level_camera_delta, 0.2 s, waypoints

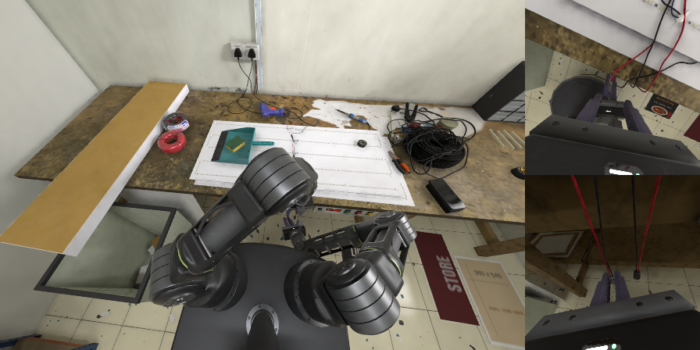R 135 961 339, -16 64 75, 98 0 21, 12. L 149 790 311, 0 100 0, 100 0 7, 50. Camera 1575, 0 83 55, 100 0 0

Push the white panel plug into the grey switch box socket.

R500500500500500500488 L500500500
